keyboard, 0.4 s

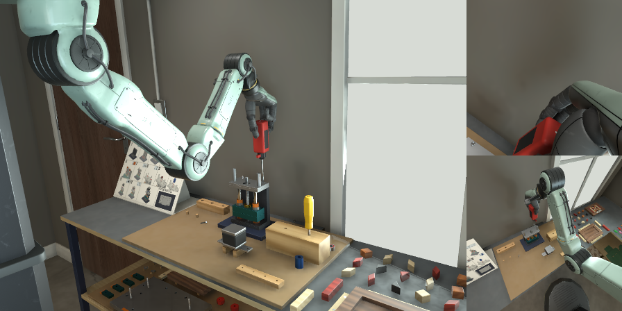R 78 272 1327, 2 100 1, 63 -2 78, 36, tips 17 27 148, 31 81 150, 8 83 150, -14 52 67. Base. Camera 641, -1 26 97, 100 6 0

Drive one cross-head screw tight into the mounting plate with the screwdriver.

> x15 thumb 1 0 0
